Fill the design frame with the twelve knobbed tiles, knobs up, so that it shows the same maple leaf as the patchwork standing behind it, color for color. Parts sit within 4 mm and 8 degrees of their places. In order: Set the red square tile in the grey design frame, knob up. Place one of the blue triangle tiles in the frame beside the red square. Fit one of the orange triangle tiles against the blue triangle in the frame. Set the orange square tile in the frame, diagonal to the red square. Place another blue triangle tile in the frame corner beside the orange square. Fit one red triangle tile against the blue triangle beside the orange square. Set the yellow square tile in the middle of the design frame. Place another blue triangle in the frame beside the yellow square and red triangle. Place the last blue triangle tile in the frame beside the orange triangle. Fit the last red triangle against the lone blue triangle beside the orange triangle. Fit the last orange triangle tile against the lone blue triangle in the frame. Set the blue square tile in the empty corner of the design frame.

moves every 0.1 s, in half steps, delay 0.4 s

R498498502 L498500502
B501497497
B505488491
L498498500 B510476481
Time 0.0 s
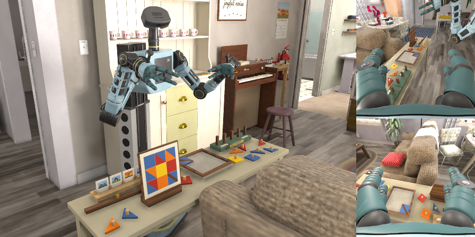C518 R485556551576534444442497419112t519434631i519566631m481566631r481434631e415607597 L557568664456516412411504545112t519566631i519434631m481434631r481566631e535611747

B514464471
B517454463
B520445457
B522439452
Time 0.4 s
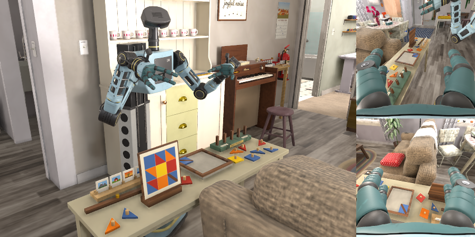C518 R483555549575533443440497420112t519434631i519566631m481566631r481434631e414607596 L556568661454515412412504547112t519566631i519434631m481434631r481566631e536611744

B523437450
R498500502 B523437450
B522439452
B520444455
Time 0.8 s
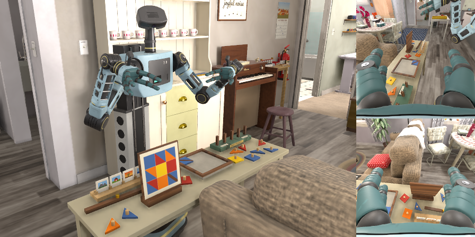C518 R463556524568534435432497427112t519434631i519566631m481566631r481434631e402607581 L549568628445516418417503556112t519566631i519434631m481434631r481566631e537611717

B518452461
B515462469
B511473478
L505500509 B506485488
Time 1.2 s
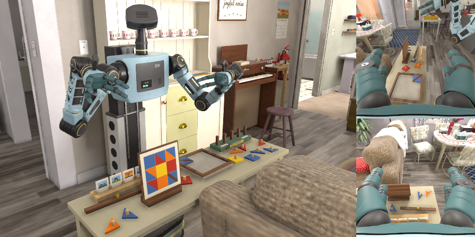C518 R435556497559534426422497437112t519434631i519566631m481566631r481434631e382607562 L533569587434516427426503567112t519566631i519434631m481434631r481566631e535611678

hold
hold
hold
hold
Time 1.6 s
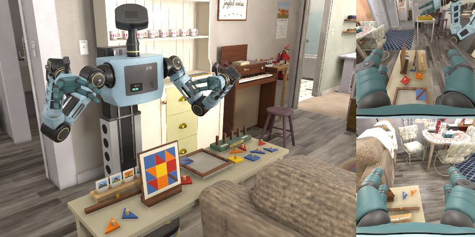C518 R416556483553534422418498443112t519434631i519566631m481566631r481434631e367607552 L522568565428516432432503573112t519566631i519434631m481434631r481566631e530611652

hold
hold
hold
hold
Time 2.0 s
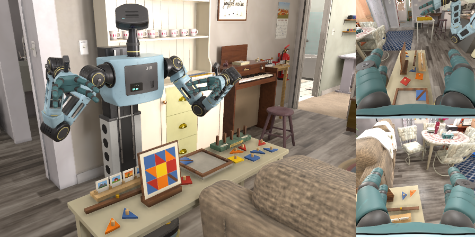C518 R416555484552534422417497444112t519434631i519566631m481566631r481434631e366607551 L522568566428515432432504573112t519566631i519434631m481434631r481566631e530611651

L499502492504498502500
L497504475508496503500
L495510445515490506500
L494516419523484511500
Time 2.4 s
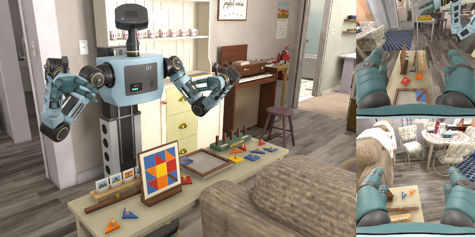C518 R416556483552534422417497444112t519434631i519566631m481566631r481434631e366607551 L522568565428516432432503573112t519566631i519434631m481434631r481566631e530611650

L493522396530480514500
L491522382534476517500
L490524374534474517500
L490524372534472518500e490468422
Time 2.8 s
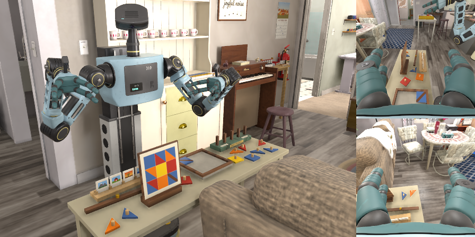C518 R416556484552534422417497444112t519434631i519566631m481566631r481434631e366607551 L521570560430518431430498571112t519566631i519434631m481434631r481566631e530610648

L491526370534470518500e484466419
L490524372532468518500
L490524372532468518500
L490524374530468520500
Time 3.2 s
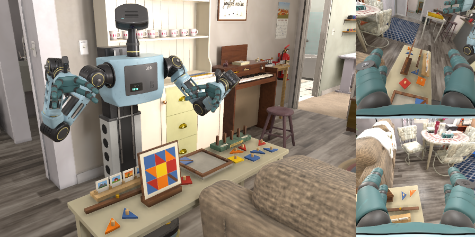C518 R416556483552534422417497444112t519434631i519566631m481566631r481434631e366607551 L520574539436525427423478560112t519566631i519434631m481434631r481566631e532605639

L492524378528468520500
L492522390524470517500
L493516414519476512500
L495510443513482508500
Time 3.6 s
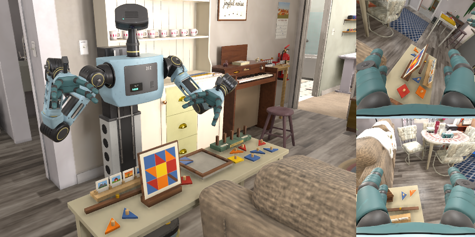C518 R416556483552534422417497444112t519434631i519566631m481566631r481434631e366607551 L519579517445533423418459540112t519566631i519434631m481434631r481566631e529599625

L498504471
hold
hold
hold
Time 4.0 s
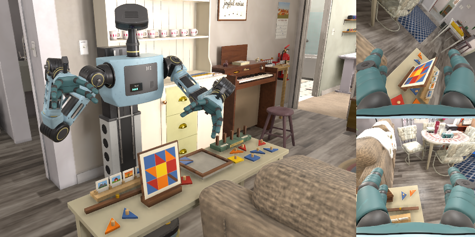C518 R416556483552534422417497444112t519434631i519566631m481566631r481434631e366607551 L518582499453539421418447522112t519566631i519434631m481434631r481566631e525589613

hold
hold
hold
L501498504500500502500
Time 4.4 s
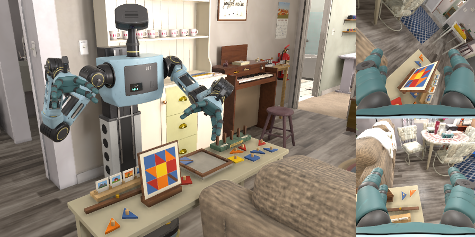C518 R416556483552534422417497444112t519434631i519566631m481566631r481434631e366607551 L518583496456540420418445518112t519566631i519434631m481434631r481566631e524587610

L501496506
hold
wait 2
L499502510500500498500t500494500i500506500m500506500r500494500
L496506516501500496500t500488500i500512500m500512500r500488500
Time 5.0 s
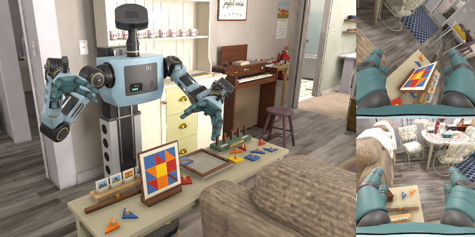C518 R416556483552534422417497444112t519434631i519566631m481566631r481434631e366607551 L518583497455540420419445518112t519566631i519434631m481434631r481566631e524587610

L495512524501500494500t500488500i500512500m500512500r500488500
L492516529501502494500t500489500i500511500m500511500r500489500e498526516
L489522539503502492500t500489500i500511500m500511500r500489500
L486530547504504488500t500489500i500511500m500511500r500489500
L483536552506504485500t500489500i500511500m500511500r500489500
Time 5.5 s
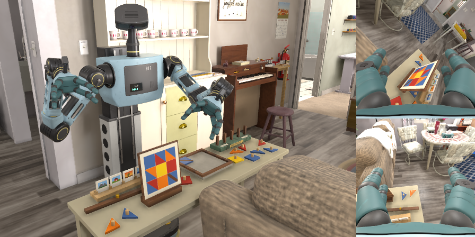C518 R416556483552534422417497444112t519434631i519566631m481566631r481434631e366607551 L517583498456541420418446518100t519558631i519441631m481441631r481559631e524588611

L481540556506506485500t500489500i500511500m500511500r500489500
L480544558506506483500t500489500i500511500m500511500r500489500
L478550558507506481500t500488500i500511500m500511500r500489500
L477554553507508479500t500488500i500512500m500512500r500488500
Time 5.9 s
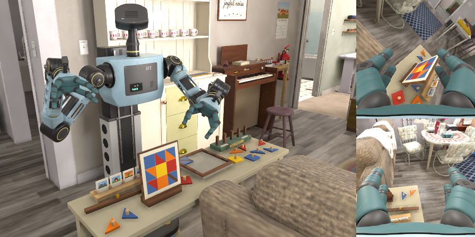C518 R416556483552534422417497444112t519434631i519566631m481566631r481434631e366607551 L516588504458544421415450518074t519544631i519454631m481454631r481546631e524593615

L476558547509508479500t500494500i500512500m500512500r500488500
L476562543509510477500t500495500i500506500m500506500r500494500e498524528
L479562540511510477500i500506500m500506500r500495500
L478564531511510477500t500493498i500508498m500508498r500492498
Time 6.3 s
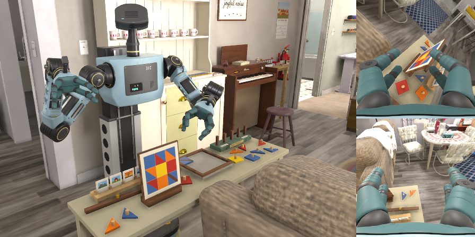C518 R416556483552534422417497444112t519434631i519566631m481566631r481434631e366607551 L512596513461551424411459518048t519530631i519466632m481466632r481534632e526600623

L481564524511510477500t500498499i500502499m500502499r500498499
L482566516511512477500r500499500
L483566510511512475500t500502501
L483566504511512477500
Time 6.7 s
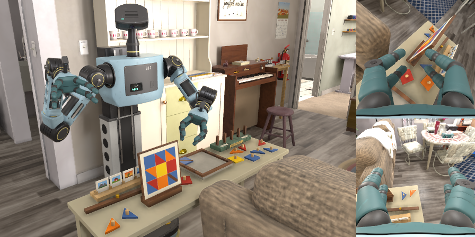C518 R416556483552534422417497444112t519434631i519566631m481566631r481434631e366607551 L508606520464560429407470521033t519524631i519475632m481475632r481525632e526604629

L486566500511512477500e487500488
L486564496511512477500
L489562493511512479500
L491560491509512479500
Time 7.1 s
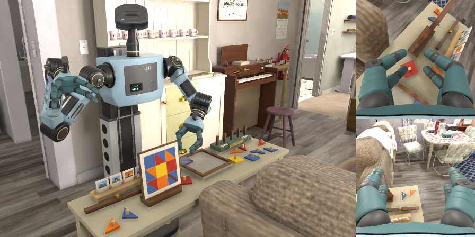C518 R416556483552534422417497444112t519434631i519566631m481566631r481434631e366607551 L505618522469569435405481526030t519523631i519477631m481477631r481523631e526605630

L493556489509512481500
L495548491508510485500
L497536492507508489500
L499526494505504491500
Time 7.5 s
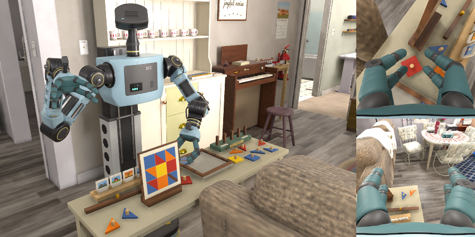C518 R416556483552534422417497444112t519434631i519566631m481566631r481434631e366607551 L503629521474577442405492531031t519523631i519476631m481476631r481523631e524605628

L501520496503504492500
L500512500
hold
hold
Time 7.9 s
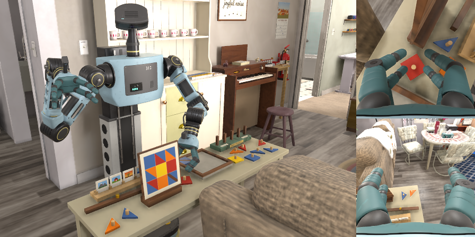C518 R416556483552534422417497444112t519434631i519566631m481566631r481434631e366607551 L503637519477582447407498537031t519523631i519476631m481476631r481523631e523604625

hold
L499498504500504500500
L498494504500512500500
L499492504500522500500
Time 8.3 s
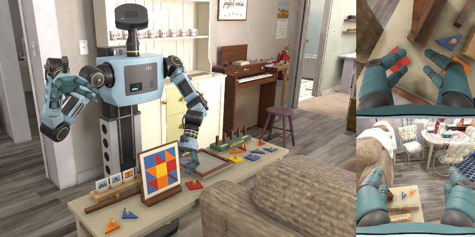C518 R416556483552534422417497444112t519434631i519566631m481566631r481434631e366607551 L503639519479583448408500538031t519523631i519476631m481476631r481523631e522603623

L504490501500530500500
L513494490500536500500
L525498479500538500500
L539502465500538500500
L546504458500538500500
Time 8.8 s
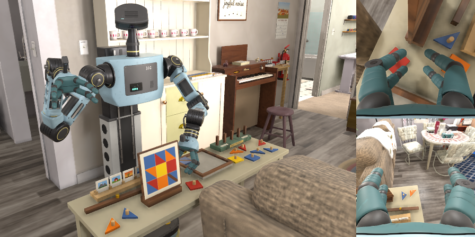C518 R416556483552534422417497444112t519434631i519566631m481566631r481434631e366607551 L502639519475583450411500545031t519523631i519476631m481476631r481523631e523602623

L541506461500530500500
L530504472500524500500
L516502486
hold
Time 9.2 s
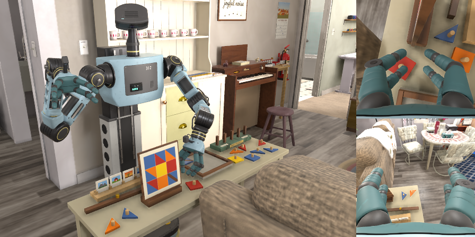C518 R416556483552534422417497444112t519434631i519566631m481566631r481434631e366607551 L507639515464583457423500563031t519523631i519476631m481476631r481523631e523596617

hold
hold
hold
hold
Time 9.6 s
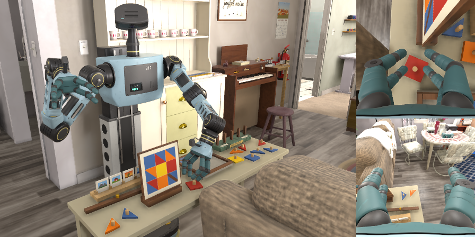C518 R416556483552534422417497444112t519434631i519566631m481566631r481434631e366607551 L511640510459583462432499573031t519523631i519476631m481476631r481523631e517584605

L499510504498500500500t500495500i500504501m500504501r500494500
L501522504
L501528504t500494500i500504500m500504500r500494500
L499524504t500494500i500506500m500505500r500494500
L499514504t500494500i500506500m500506500r500494500
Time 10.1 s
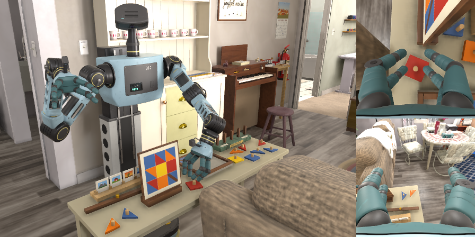C518 R416556483552534422417497444112t519434631i519566631m481566631r481434631e366607551 L511640510459583462432499573031t519523631i519476631m481476631r481523631e517583605

Lt500494500r500494500
Lt500494500i500505500m500505500r500494500
Lt500494500i500506500m500506500r500494500
Lt500494500i500506500m500501500r500499500
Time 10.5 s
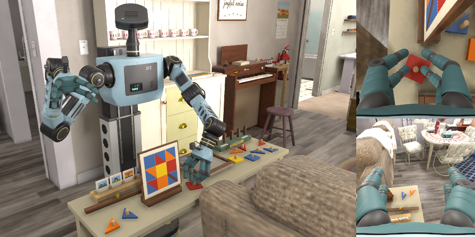C518 R416556483552534422417497444112t519434631i519566631m481566631r481434631e366607551 L512644510459583462432500573020t519516631i519481631m481481631r481517631e515583604

Lt500495500i500506500
Li500506500
Li500502500m500503499r500496499
L499496504t500496498i500506497m500509497r500491497
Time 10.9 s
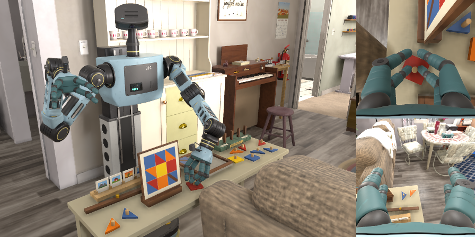C518 R416556483552534422417497444112t519434631i519566631m481566631r481434631e366607551 L511645510459583462432500573006t519509631i519487631m481486632r481511632e514583603

L499492504i500505497m500508497r500492497
L501482506
L501470510500498500500
L501452526500492500500
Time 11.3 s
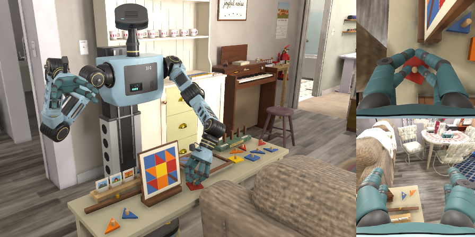C518 R416556483552534422417497444112t519434631i519566631m481566631r481434631e366607551 L511645510459583462432500573000t519505632i519492632m481485632r481511632e515583603

L502440547500484500500m500507498e559564572
L504440575500478500500
L506452598498472502500t500498499i500504498
L506474612500470502500
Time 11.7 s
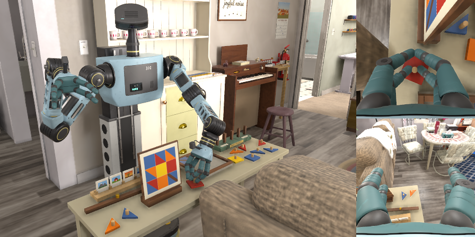C518 R416556483552534422417497444112t519434631i519566631m481566631r481434631e366607551 L512642510459583462431500573000t519504631i519492631m481486631r481510632e516584605

L505492618500470502500
L504504611502470502500
L503508603502472502500
L504508579502476502500e508528582
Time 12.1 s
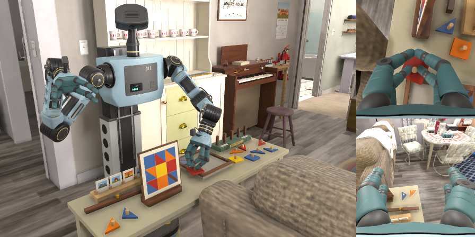C518 R416556483552534422417497444112t519434631i519566631m481566631r481434631e366607551 L513633522465583456422501563000t519505631i519492631m481486632r481510632e527595620

L503508557500482502500
L502506531
Li500503498
hold
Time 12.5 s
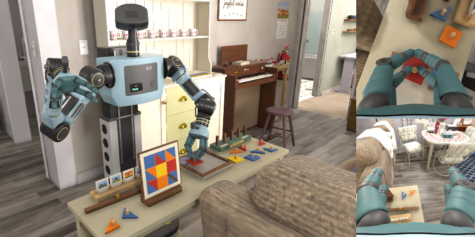C518 R416556483552534422417497444112t519434631i519566631m481566631r481434631e366607551 L513633540473583451413501549000t519505631i519492631m481486632r481510632e534604639

hold
Lt500499499
hold
L500504502
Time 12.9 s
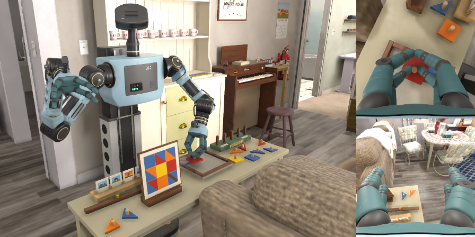C518 R416556483552534422417497444112t519434631i519566631m481566631r481434631e366607551 L514634545476582449410500543000t519504631i519491631m481486632r481510632e534607647

L498516502502498498500t500498499
L498524502
L498528504
L499526504
L498522504
L496516501i500504499
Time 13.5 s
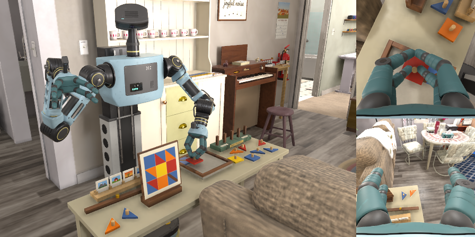C518 R416556483552534422417497444112t519434631i519566631m481566631r481434631e366607551 L514636545476583449410500543000t519505631i519492630m481486632r481510632e533607647

L494510501
L494506503
hold
hold
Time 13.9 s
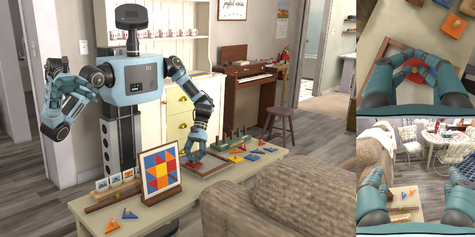C518 R416556483552534422417497444112t519434631i519566631m481566631r481434631e366607551 L513640545477583450409500542000t519505630i519492630m481486632r481510632e533608648

hold
R504504501502500502500t500506500i500494500m500494500r500506500 L500498502
R506512499t500512500i500488500m500488500r500512500 L500496502t500503500i500499499m500503498r500498498
R512522498505498505500t500512500 Lt500513501i500490500m500496499r500507499
